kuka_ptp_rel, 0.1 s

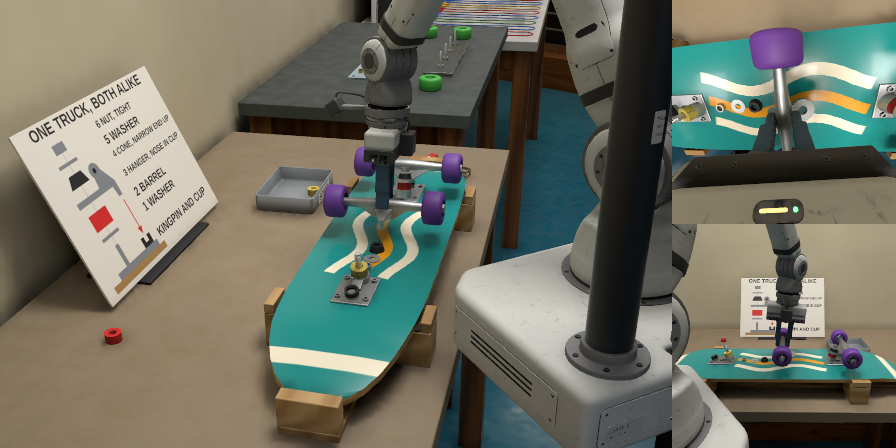R joints -20 24 125 10 34 -39, 436 161 956, -8 8 -99, 76 -63 -11, 20. Torso joints 553. Base. Camera -651 718 1489, 83 -36 -43, -41 -91 -3

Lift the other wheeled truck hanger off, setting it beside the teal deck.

PTP_REL {A1 0.02, A2 0.63, A3 0.16, A4 0.26, A5 -0.82, A6 -0.32}
GRIP(0.1)
